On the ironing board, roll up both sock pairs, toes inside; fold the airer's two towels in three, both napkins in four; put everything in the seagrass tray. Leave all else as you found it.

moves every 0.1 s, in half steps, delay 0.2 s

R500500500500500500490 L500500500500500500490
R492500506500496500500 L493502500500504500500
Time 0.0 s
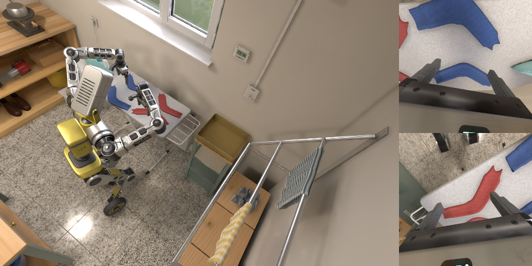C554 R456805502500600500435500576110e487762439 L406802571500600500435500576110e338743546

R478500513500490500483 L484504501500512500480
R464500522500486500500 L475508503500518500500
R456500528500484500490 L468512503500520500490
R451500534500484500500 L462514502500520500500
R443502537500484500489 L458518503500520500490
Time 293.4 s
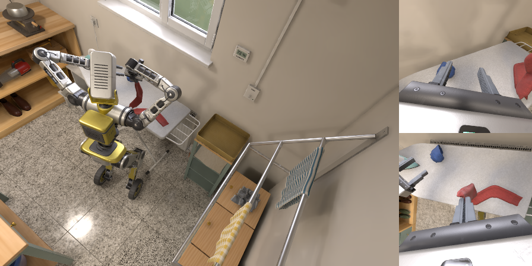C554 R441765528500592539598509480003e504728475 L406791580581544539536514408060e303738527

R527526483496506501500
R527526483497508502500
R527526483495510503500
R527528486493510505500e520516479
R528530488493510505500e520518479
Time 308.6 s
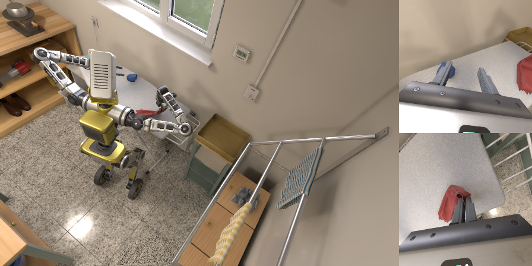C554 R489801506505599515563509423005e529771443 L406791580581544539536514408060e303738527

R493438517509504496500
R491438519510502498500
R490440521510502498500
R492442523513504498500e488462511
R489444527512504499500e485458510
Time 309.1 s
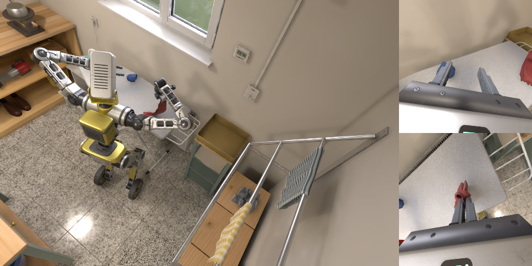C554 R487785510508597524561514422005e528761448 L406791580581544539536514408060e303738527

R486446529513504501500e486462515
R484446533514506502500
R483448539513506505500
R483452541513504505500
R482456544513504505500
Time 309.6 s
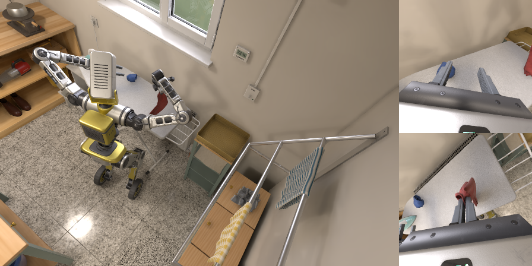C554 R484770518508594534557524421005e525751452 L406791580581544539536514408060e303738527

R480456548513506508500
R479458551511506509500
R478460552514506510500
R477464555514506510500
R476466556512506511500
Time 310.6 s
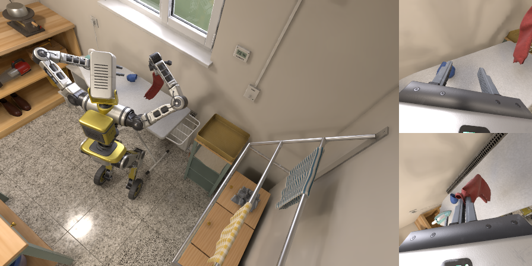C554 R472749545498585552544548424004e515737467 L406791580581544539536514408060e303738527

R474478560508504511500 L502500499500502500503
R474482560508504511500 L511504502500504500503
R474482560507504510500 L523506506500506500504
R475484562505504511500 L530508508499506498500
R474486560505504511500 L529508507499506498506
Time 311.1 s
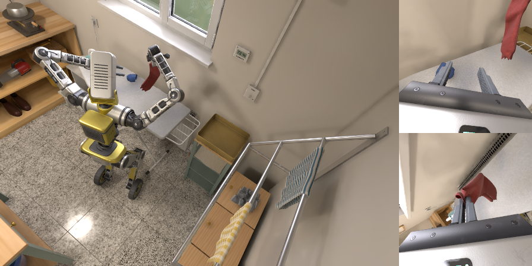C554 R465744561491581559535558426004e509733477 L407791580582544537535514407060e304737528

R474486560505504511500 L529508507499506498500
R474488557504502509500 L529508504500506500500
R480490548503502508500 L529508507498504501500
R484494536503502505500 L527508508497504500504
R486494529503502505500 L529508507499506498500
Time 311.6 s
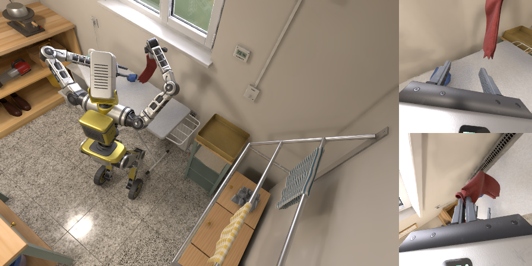C554 R458740577485578561528563427004e501731489 L415793582584544532530513405066e308741537

R486494529503502505500 L528508505
R485494530502502506500 L529508507500504500500
R486494529502502506500 L527508508500504500500
R489496530 L529508507500506500500
R488496528502500503500 L526510506
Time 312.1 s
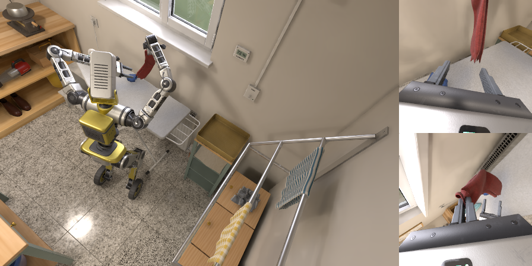C554 R454738585483576563523565428004e495731495 L423796584585544528526511404070e313743544

R491496519502500503500 L517504503
R497498507
hold
hold
hold
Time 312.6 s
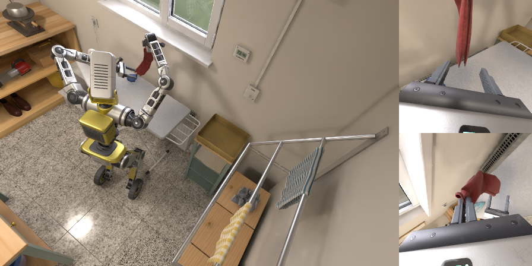C554 R452738590481575564522567429004e491732499 L427797585586544526524511404070e317745548

hold
L498500501
hold
hold
hold
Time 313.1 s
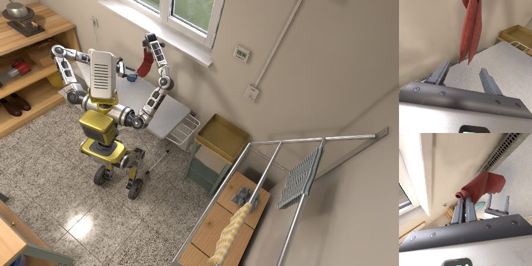C554 R452738590481575564522567429004e492732499 L427797585586544526524511404070e317745548

hold
hold
hold
hold
hold
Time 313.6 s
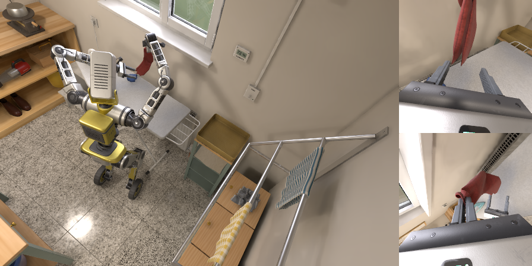C554 R452738590481575564522567429004e492732499 L427797585586544526524511404070e317744548

hold
hold
hold
hold
hold
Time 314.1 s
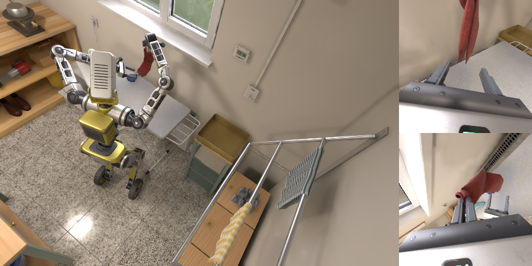C554 R452738590481575564522567429004e492732499 L427797585586544526524511404070e317744548

hold
hold
hold
hold
hold
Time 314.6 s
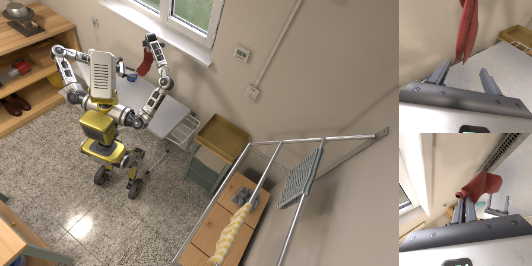C554 R452738590481575564522567429004e492732499 L427797585586544526524511404070e317744548

hold
hold
hold
hold
hold
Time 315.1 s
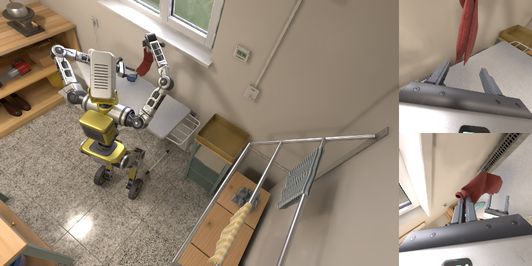C554 R452738590481575564522567429004e492732499 L427797585586544526524511404070e317744548

hold
hold
hold
hold
hold
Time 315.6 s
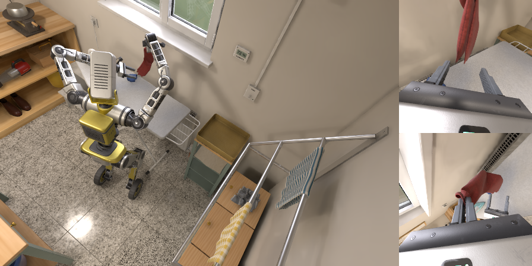C554 R452738590481575564522567429004e492732499 L427797585586544526524511404070e317744548

hold
hold
hold
hold
hold
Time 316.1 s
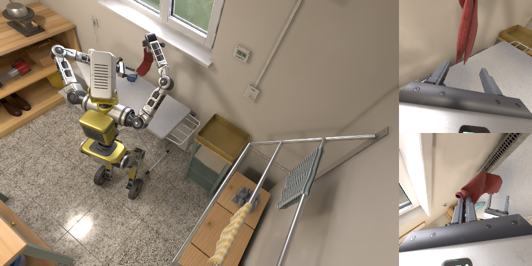C554 R452738590481575564522567429004e492732499 L427797585586544526524511404070e317744548

hold
hold
hold
hold
hold
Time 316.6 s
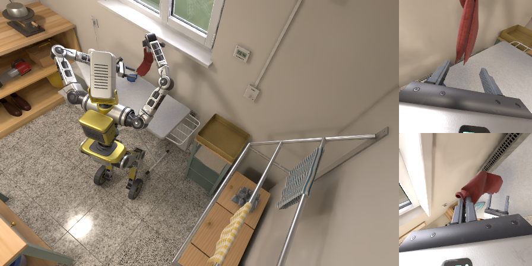C554 R452738590481575564522567429004e492732499 L427797585586544526524511404070e317744548

hold
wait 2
R496500498
R492502496
R488502494
R483504490 L500500500500500500496
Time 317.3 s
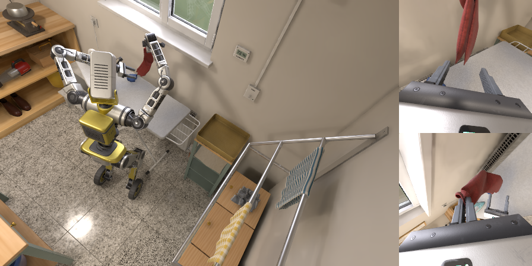C554 R451738590481575564522567429004e492732499 L427797585586544526524511404070e317744548

R478506489
R476506487 L500500500500500500490
R474506487
R475504486e495488489 L500500500500500500494
R476504487
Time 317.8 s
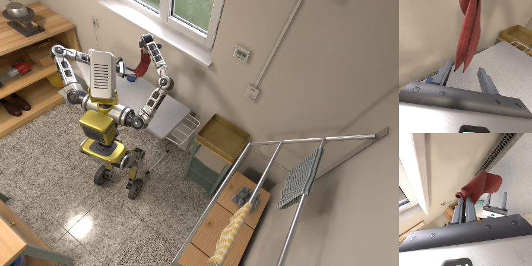C554 R446739587481575564522567429004e492731498 L427797585586544526524511404060e317744548

R480504489 L500500500500500500492
R485506493
R489504495
hold
hold
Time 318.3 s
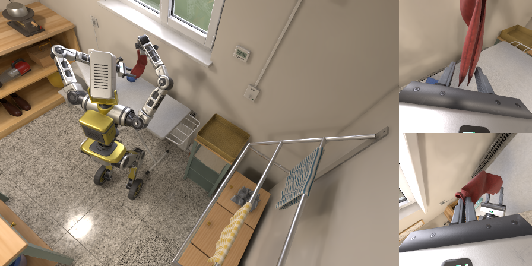C554 R441741584481575564522567429004e491729496 L427797585586544526524511404046e318744548

L500500500500500500492
hold
L500500500500500500492
hold
L500500500500500500492
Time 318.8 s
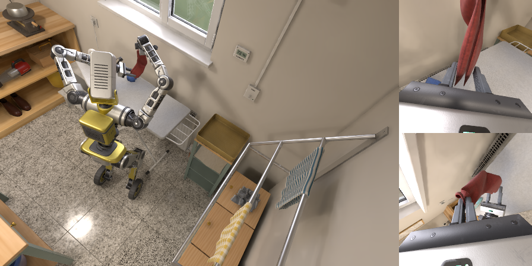C554 R441741584481575564522567429004e491729496 L427797585586544526524511404030e318744548

hold
hold
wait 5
R503500500
R506500501 L500500500500500500492
R506500501
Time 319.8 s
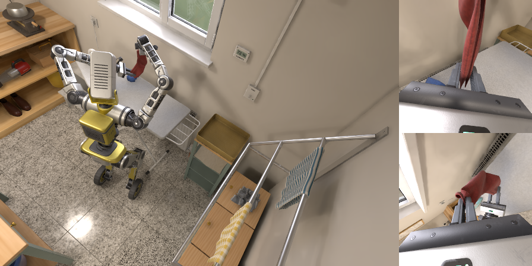C554 R441741584481575564522567429004e491729496 L427797585586544526524511404022e318744548

R506502501
hold
L500500500500500500486
hold
hold
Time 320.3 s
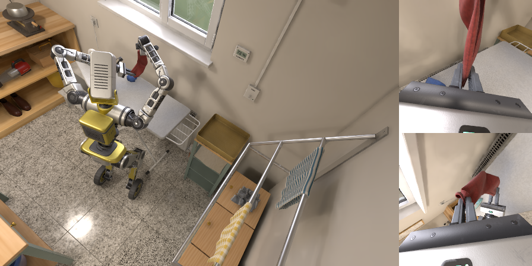C554 R442741584481575564522567429004e491729496 L427797585586544526524511404004e318744548

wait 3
R500500500503502500500 L500500500479490495500
R501500502504502502500 L500500500459480487500
R501500502504502502500 L500498500452476484500e502496499
R501502502504500502500 L498500501451476486500e493512505
R501502502506500501500 L500500500451476486500e484530511
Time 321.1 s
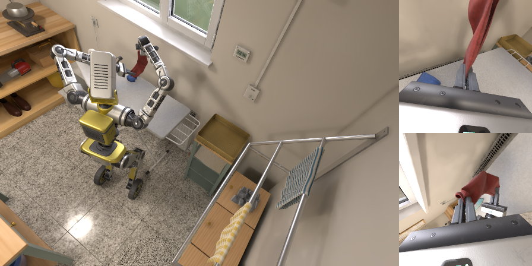C554 R442741584481573565521568430004e492729495 L427797585586544526533492406004e318744548

R502504503506502501500 L500500500451474486500e482536513
R502504503504502502500 L500500500451474486500
R504504502504502502500 L500500500451476486500
R505504504506500501500 L500500500451476486500
R502506506506500501500 L500500500451476486500e515470490
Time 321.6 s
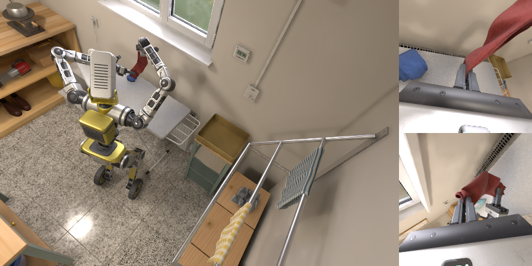C554 R443742585481570568519571432004e494729494 L427797585586544526548448429004e315749549

R503506505504502502500 L500500500451474486500
R505506504504502502500 L500498500451474486500
R503504505506502501500 L500500500451474486500
R502506506506502501500 L498502501451476486500
R502506503506500501500 L500500500452476487500
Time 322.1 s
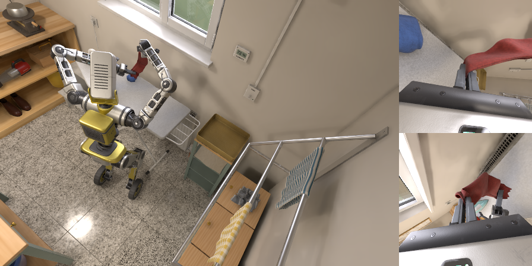C554 R444743586481567571518574435004e496730493 L427797585586544526550418472004e318743547

R502506503506500501500 L500500500452476487500
R502508503504502502500 L500500500452476484500
R502508503504502502500 L500500500451474486500
R501508504506502501500 L500502500451474486500
R501508504506500501500 L500500500451476486500
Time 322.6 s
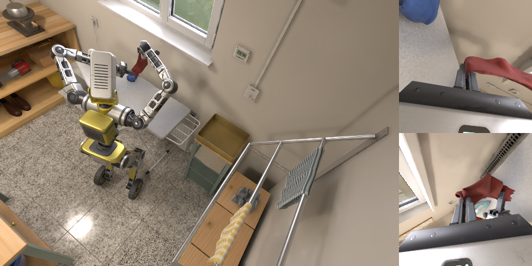C554 R444745587481564574516577438004e498731493 L427797585586544526539410522004e318744547

R500508503504500502500 L500500500451476486500
R500510503504502502500 L500500500452476487500
R498510501506502501500 L500500500452476487500
R498508501 L500500500451476486500
R496508501503500500500 L500500500452474484500
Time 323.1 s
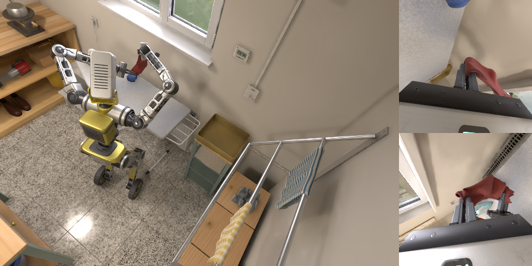C554 R444748588481561577514580441004e499732492 L427797585586544526518427566004e318743547

R496508501504500502500 L500500500452474484500
R497510500502500503500 L500500500451476486500
R497510500 L500500500451476486500
R497508502500500503500 L500500500451476486500
R497508502499500506500 L500500500451476486500
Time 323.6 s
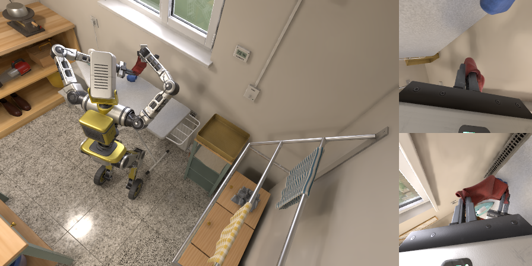C554 R443750588480558579513581443004e500733491 L427797585586544526491463592004e318743547

R497510502 L500500500451476486500
R498510501500500503500 L500502500452476487500
R498508501500500503500 L500502500452474487500
R498508501499500506500 L500500500451474486500
R498508501499500506500 L500500500451476486500
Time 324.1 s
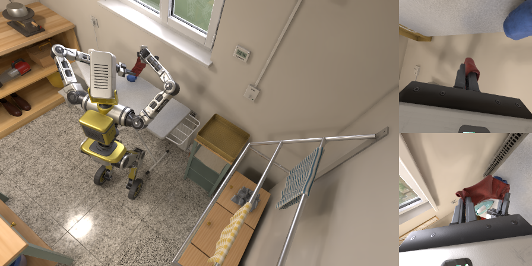C554 R442753589478559578511581442004e501734492 L427797585586544526468508594004e318743547

R497508502499500506500 L500500500451476486500
R498508501 L500500500451476486500
R498508501500500503500 L500500500456476487500
L500500500471484491500
hold
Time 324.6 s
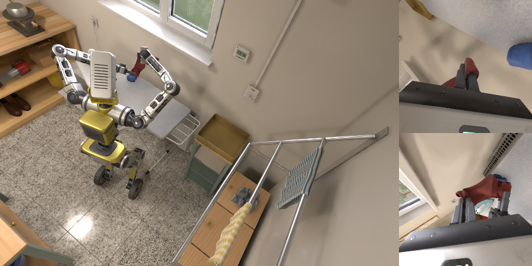C554 R442755589476558577508581441004e502735493 L427797585586544526452552571004e319743547

R500500500501500502500
hold
hold
hold
hold
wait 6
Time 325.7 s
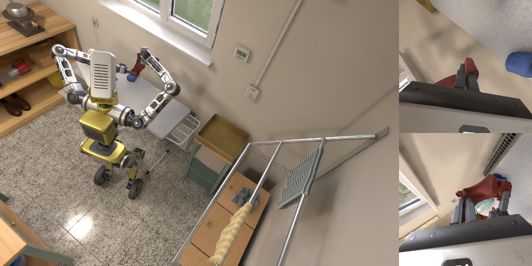C554 R442756589475558577507581442004e502735493 L427797585586544526451559564004e318743547

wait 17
R497502500500500503500 L500500500479490495500
R497504500 L498500501460480489500
R497504500500500503500 L500500500451476486500
R497502502499500506500 L500500500450474484500
R496502501 L500500500451474486500
R498500501501500504500 L500502500451476486500
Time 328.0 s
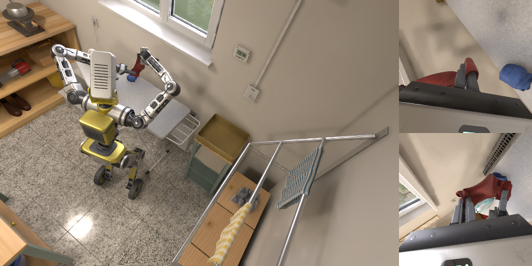C554 R441756589474558577506581441005e502736493 L427797585586544526449577538004e318743547

R497500500501498504500 L499500498451476486500
R498502501499498506500 L500500500451476486500
R497506502 L500502500451474486500
R496508501500500503500 L500502500451474486500
R496510501499500506500 L499500498451476486500
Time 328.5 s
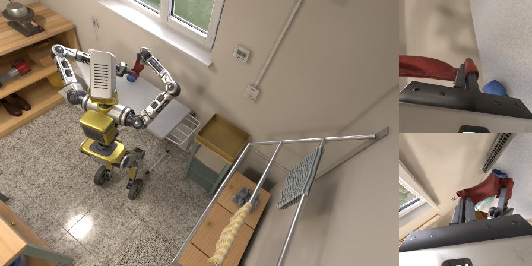C554 R440757589470558576503580440005e503737494 L427797585586544526458590489004e318743547

R498510501 L500500500451476486500
R498510501501500504500 L500500500451476486500
R496510501501500504500 L500502500451474486500
R496512501498500504500 L500500500451474486500
R497512502498500504500 L500500500455476488500e492516506
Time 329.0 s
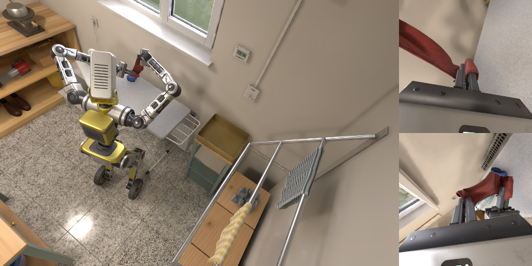C554 R439760590468557576500580440005e504738494 L427797585586544526477578442004e319743547

L498500501471486491500
Le492514503
hold
hold
hold
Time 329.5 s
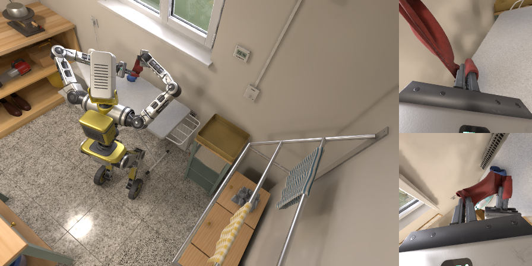C554 R439762590467557575499579439005e504739495 L427797585586544526492562422004e317745548

hold
hold
hold
hold
hold
hold
R500500500
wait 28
R498504501500500503500 L500500500479490495500e511486495
R497508500 L500500500462480490500
R497510500501500504500 L500500500455476488500
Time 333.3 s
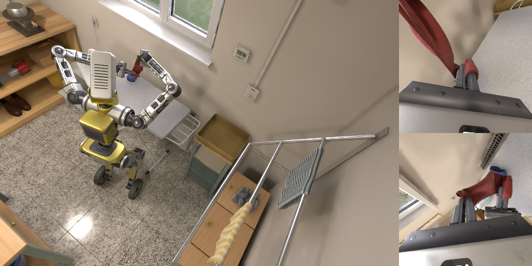C554 R438762590467557575499579439005e504739495 L427797585586544526493561421004e317746548

R496510501501500504500 L500502500454476486500
R497510502498500504500 L500500500454476486500
R497510502498500504500 L500500500454478486500
R497510502501500504500 L500500500455478488500
R497510502501500504500 L500500500455476488500
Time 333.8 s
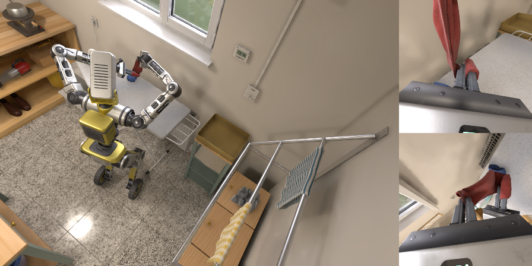C554 R438765590465557574496579438005e505740496 L427797585586544526517523404004e319743547

R498510501499500506500 L500500500455476488500
R497510500 L500500500455476485500
R496510501500500503500 L500500500455476485500
R496508501498500504500 L500500500455478488500
R498510501499500506500 L500500500455478488500
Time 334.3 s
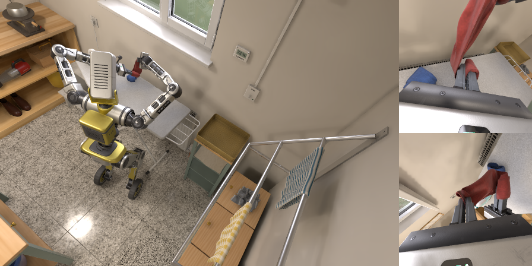C554 R437767591463556574493578438004e505742496 L427797585586544526538480410004e318743547

R499510498 L500500500456478487500
R504510475498498501500 L500502500473486492500
R512510450496498501500 L500500500
R512516440494498499500e526496460
R508524441492498499500e519496465
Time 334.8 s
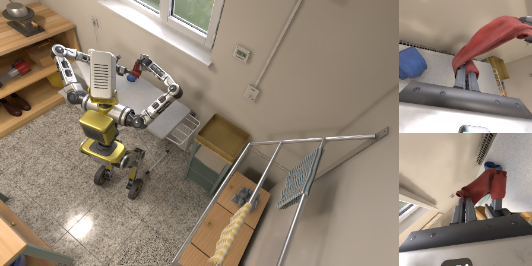C554 R437770587461556573492577437004e507743495 L427797585586544526548449429004e318743547

R501532446488496496500
R497536451485496496500
R495538457485494496500
R492542464485494496500
R489544471483494497500 L500500500
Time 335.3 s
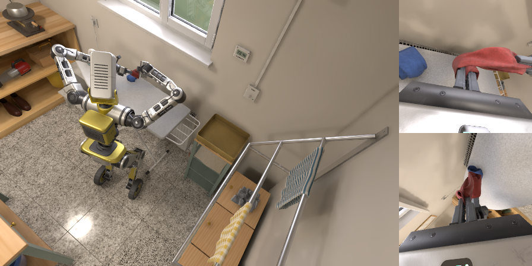C554 R438777573460563566496571430004e512743487 L427797585586544526548449428004e318743547

R488544476483496497500
R485544481484496494500
R483544490485494496500
R482542495488494496500
R483540500489496498500
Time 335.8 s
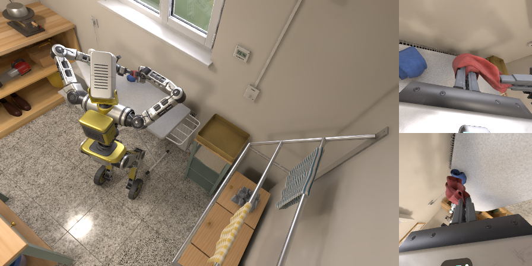C554 R435789566460574555502560420004e512745489 L427797585586544526548449428004e318743547

R483536504490498497500
R484534509
R484530511e483498521
R485526513e482498520
R486522515
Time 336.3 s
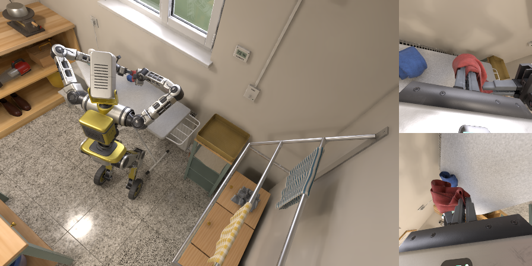C554 R430799567460578548505554416004e509746496 L427797585586544526548449428004e319743547

R485520518
R488518518
R489516520
R492512520
R492510520
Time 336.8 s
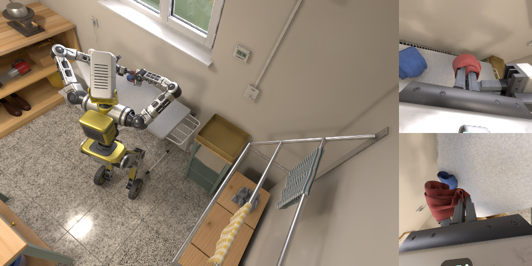C554 R427804572460578548505554416004e505747501 L427797585586544526548449428004e319743547

R492508520
R492506520
hold
R498504504 L502498499499500498500
hold
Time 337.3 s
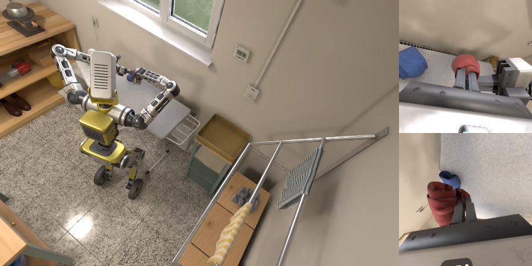C554 R425806577460578548505555416004e502748506 L427797585586545526548449428004e319743547

hold
R497504500497498500500
hold
R500504500
R500504500499500498510
R500506493
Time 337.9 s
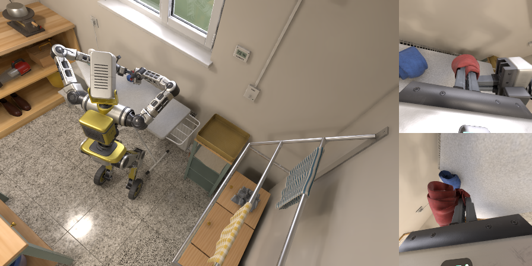C554 R425806577460578548505554416004e502749506 L427797585586544526548449428004e318743547

R501506487500500500510
R503502483
R506500481500500500510
R510494479
R512484475500500500510
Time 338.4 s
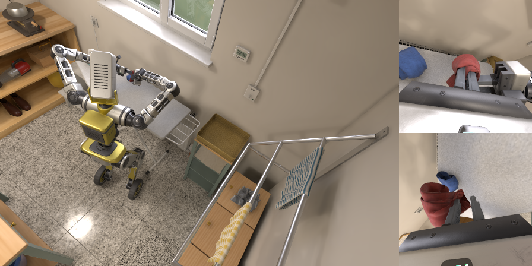C554 R425807575460578547506554416024e503748505 L427797585586544526548449428004e318743547

R517472469
R521464468500500500507
R520464473498500501500
R517466486496498505507
R518466502496498508500
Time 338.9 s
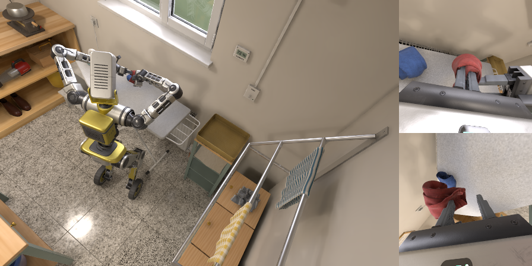C554 R429802568460578548505554416051e507746498 L427797585586544526548449428004e318743547

R520466515496498508508
R518472529495498506500
R516480540495498506507
R513488547496498505500
R509492548497498507507
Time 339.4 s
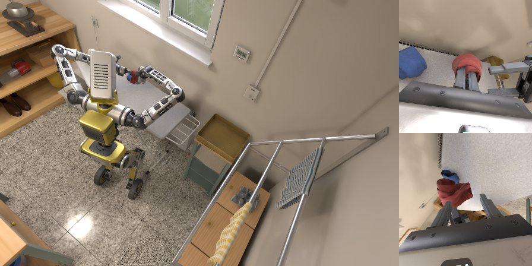C554 R434793569455578544504551414066e511749495 L427797585586544526548449428004e318743547

R505494543497498507500
R505496538496498505500
R503500522498500504500
hold
hold
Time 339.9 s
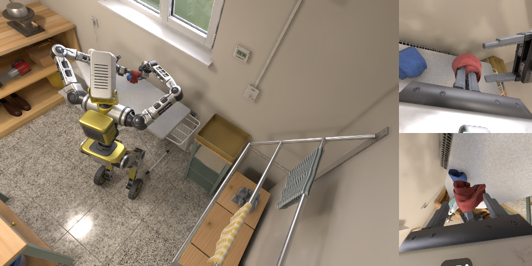C554 R436790580450577540503548412080e509753502 L427797585586544526548449428004e318743547

R500498500500500500500
hold
hold
hold
hold
